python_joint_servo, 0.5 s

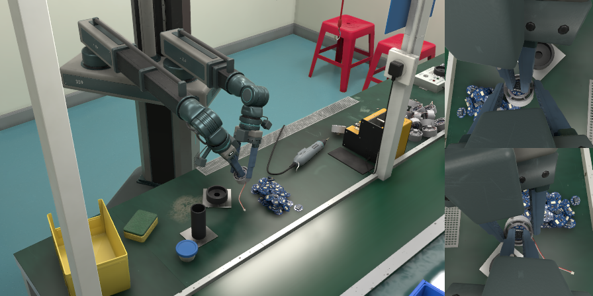R joints -53 166 203 28 -89 -90, 428 516 93, -37 30 -88, 62 79 1, 12. L joints 53 6 39 21 -76 -79, 420 520 87, 42 -3 -91, -37 -92 -15, 51. Torso joints 564. Camera 1635 856 1027, -79 -26 -56, -32 95 1
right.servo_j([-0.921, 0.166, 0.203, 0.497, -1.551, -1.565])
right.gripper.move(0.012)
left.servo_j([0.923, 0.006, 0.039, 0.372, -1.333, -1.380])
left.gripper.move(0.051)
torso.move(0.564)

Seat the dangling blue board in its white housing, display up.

right.gripper.move(0.027)
left.gripper.move(0.041)
